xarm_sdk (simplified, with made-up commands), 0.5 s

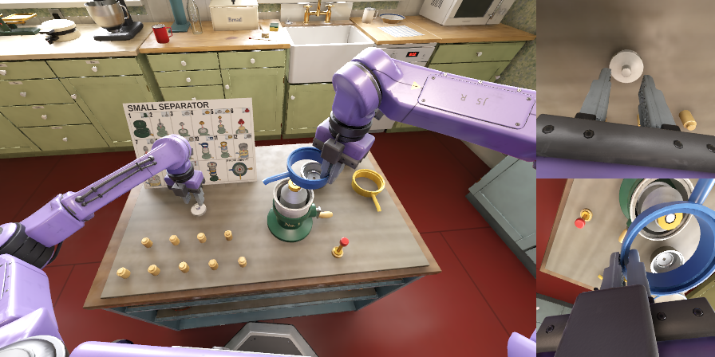R 449 -114 286, 2 2 -100, 62 78 3, 10. L 503 268 77, 0 1 -100, -11 -99 -1, 36. Base. Camera 127 5 642, 65 4 -76, 6 -100 0
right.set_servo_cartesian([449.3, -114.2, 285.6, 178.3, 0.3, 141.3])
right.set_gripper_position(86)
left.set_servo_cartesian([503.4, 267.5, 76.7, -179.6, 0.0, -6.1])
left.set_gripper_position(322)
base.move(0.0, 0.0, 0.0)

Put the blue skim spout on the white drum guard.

right.set_servo_cartesian([437.8, -77.9, 263.1, 177.9, -0.1, 127.9])
right.set_gripper_position(1)
left.set_servo_cartesian([503.2, 267.2, 77.0, -179.6, 0.0, -6.1])
